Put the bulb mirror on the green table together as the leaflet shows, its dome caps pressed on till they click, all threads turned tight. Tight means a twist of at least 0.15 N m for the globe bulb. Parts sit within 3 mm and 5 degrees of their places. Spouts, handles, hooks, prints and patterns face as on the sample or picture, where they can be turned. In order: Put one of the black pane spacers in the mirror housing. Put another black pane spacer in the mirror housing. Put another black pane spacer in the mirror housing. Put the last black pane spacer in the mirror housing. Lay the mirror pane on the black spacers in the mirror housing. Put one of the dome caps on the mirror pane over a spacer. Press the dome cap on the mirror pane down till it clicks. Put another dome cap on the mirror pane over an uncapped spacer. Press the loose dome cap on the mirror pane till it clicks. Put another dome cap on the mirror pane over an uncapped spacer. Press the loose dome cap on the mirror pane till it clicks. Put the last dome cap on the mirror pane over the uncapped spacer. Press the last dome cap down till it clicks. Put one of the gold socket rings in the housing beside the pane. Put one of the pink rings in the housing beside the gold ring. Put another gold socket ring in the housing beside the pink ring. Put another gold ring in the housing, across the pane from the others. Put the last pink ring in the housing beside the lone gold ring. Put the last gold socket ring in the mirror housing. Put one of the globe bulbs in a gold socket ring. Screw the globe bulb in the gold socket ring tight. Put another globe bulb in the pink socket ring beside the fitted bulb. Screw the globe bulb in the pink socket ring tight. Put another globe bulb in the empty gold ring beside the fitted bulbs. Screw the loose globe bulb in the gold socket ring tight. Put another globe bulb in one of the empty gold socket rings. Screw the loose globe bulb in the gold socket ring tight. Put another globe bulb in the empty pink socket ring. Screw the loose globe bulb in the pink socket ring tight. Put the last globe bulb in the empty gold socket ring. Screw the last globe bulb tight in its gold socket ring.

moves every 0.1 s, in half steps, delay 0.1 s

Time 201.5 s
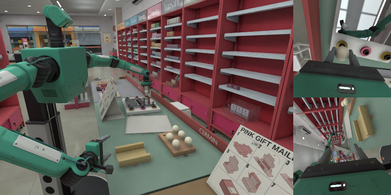C518 R454614421531516594499599483074e370543352 L497639707499600500400499491043e421549667

L497504504500606498500
L499502504500588500500
L500502502500568500500
L500502502500538498500
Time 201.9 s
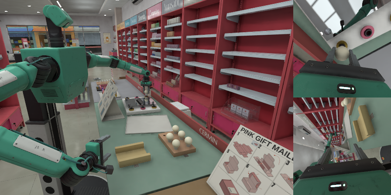C518 R454614421531516594499599483074e370543352 L497639708499600499422500562043e421550667

hold
hold
L500502502500502500511
hold
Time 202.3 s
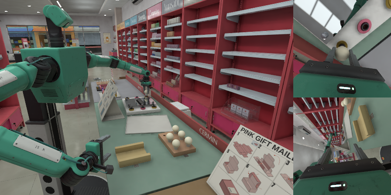C518 R454614421531516594499599483074e370543352 L497639708499600499425500567043e421550667

hold
hold
L496496499500496498500
L496496499500476498500e504494501
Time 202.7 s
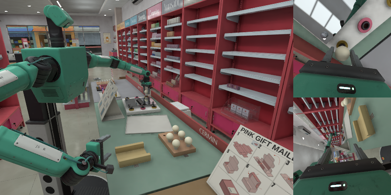C518 R454614422531516594499599483074e370543352 L497640708499600499426500567054e421550667

L498498500500452500500
L500498500500428500500
L498498498500408500500
L498496500500400500500
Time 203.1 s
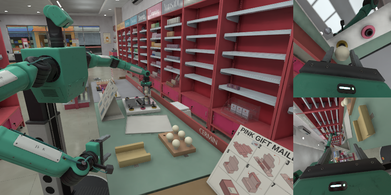C518 R454614422531516594499599483074e370543352 L497640708500600500402500521054e421549667

L498496500500398502500e507496495
L498498500500400502500
L498498498500400500500
L496498499500398500500
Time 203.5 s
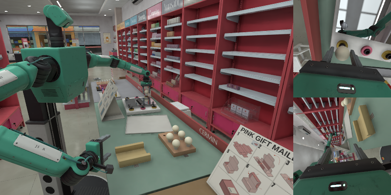C518 R454614422531516594499599483074e370543352 L497640708500600500415500448054e421548667

L498498500500398500500
L498498500500398500500e509494497
L498498498500400500500
L498496498500400502500
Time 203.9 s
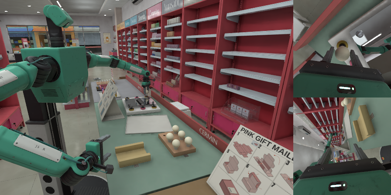C518 R454614422531516594499599483074e370543352 L497640708500600500466500406054e422547667

L498498500500398502500
L498498500500398500500
L496498499500398500500
L496498499500400500500
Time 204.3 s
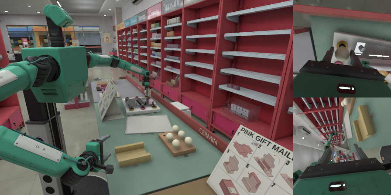C518 R454614422531516594499599483074e370543352 L497640708500600500541500409054e422548667

L498498500500400500500e509496497
L498496500500400500500
L498496498500398500500
L496498499500398502500
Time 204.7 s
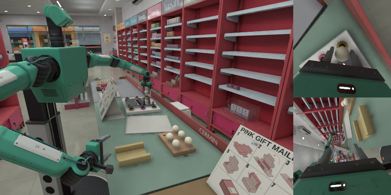C518 R454614422531516594499599483074e370543352 L497639708500600501592501462054e422547667

L498498500500400502500
L498498498500400500500e509494497
L498498498500398500500
L498496500500398500500
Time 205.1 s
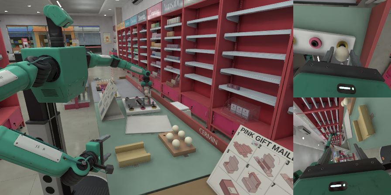C518 R454614422531516594499599483074e370543352 L497640708499600500589501545054e423547666

L498498500502402500500
L498498500502418500500
L498498498500438500495
L498498498500466500500
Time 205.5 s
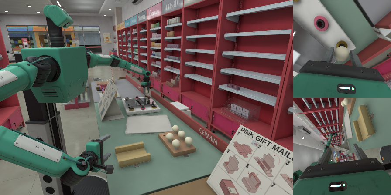C518 R454614422531516594499599483074e370543352 L497640708499600500551501586054e423547666

hold
hold
hold
L496498499500500500495
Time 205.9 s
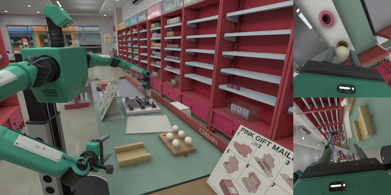C518 R454614422531516594499599483074e370543352 L497640708499600500542500591049e423547666

hold
L498498502500500500495
hold
L498498500500512498495
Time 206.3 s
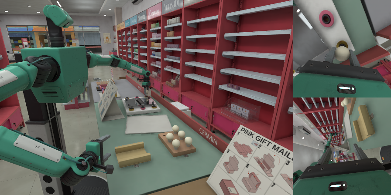C518 R454614422531516594499599483074e370543352 L497640708498600500542501591044e423547666

L498498500500534498500
L498498502500562500500
L498498502500584500500e507500497
L498498502500596498500
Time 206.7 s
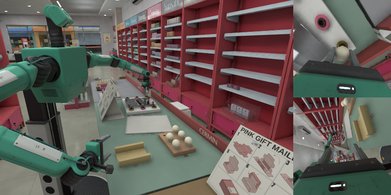C518 R454614422531516594499599483074e370543352 L497640708499600500576501565044e423547667

L498498502500600498500
L498498502500602500500
L498498502500602498500
L498498502498602498500e504498499
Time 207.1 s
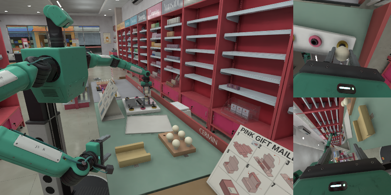C518 R454614422531516594499599483074e370543352 L497640708499600501600501504044e422548667

L498498502500602500500
L500496502500602498500
L500496502500602498500
L500496502500600498500
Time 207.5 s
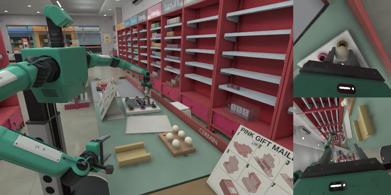C518 R454614422531516594499599483074e370543352 L497640708499600501575501433044e422548667

L500496502500600498500
L500496502498602498500e505496497
L500496500498602498500
L500496500498600498500
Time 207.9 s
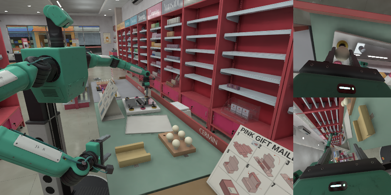C518 R454614422531516594499599483074e370543352 L497640708499600501498501400044e422548667

L500496500498600500500
L498496500500602500500
L498496500500602500500
L498496500500602500500
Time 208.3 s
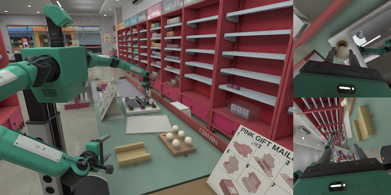C518 R454614422531516594499599483074e370543352 L497640708500600500437500422044e421549667

L498494500498602500500e507500497
L498494500498602500500
L498494500500600498500
L498494500500602498500
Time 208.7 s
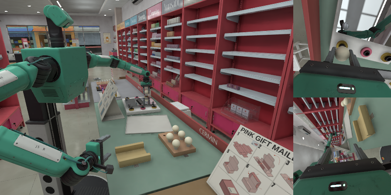C518 R454614422531516594499599483074e370543352 L497640708500600500401499488044e421549667

L498494500500602500500
L498494500500592498500e506500499
L498494500500572498500
L498494500500546498500
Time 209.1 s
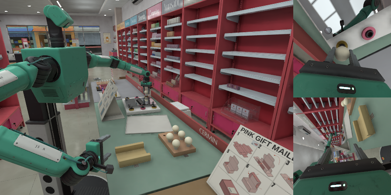C518 R454614422531516594499599483074e370543352 L497640708499600500417499555044e422549667

L498494500500522498500
hold
hold
L498494500500498500510
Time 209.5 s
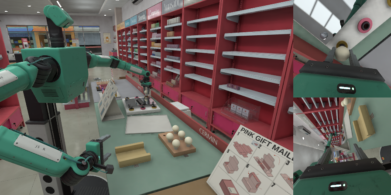C518 R454614422531516594499599483074e370543352 L497640708499600500426499567044e422549667

hold
hold
hold
L498498498500496500500
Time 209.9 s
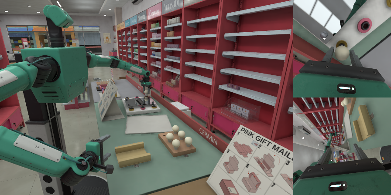C518 R454614422531516594499599483074e370543352 L497640708499600500425499567054e422549667

L498498500500478500500
L498498500500454500500
L498498498500428500500
L498498498500408500500e504498499
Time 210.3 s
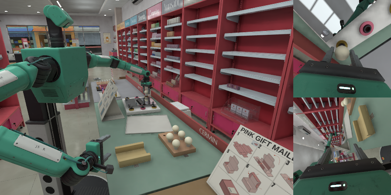C518 R454614422531516594499599483074e370543352 L497640708499600500411499546054e422550667

L498498500500400500500
L498496500500398500500
L498496500500398500500
L498498500500400500500e505492497
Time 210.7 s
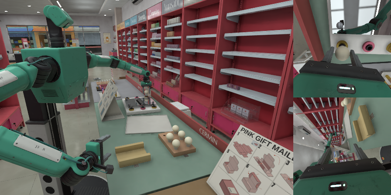C518 R454614422531516594499599483074e370543352 L497640708500600500407500464054e421549667

L498498500500400500500
L498496498500400500500
L498498498500398500500
L498498500500398500500
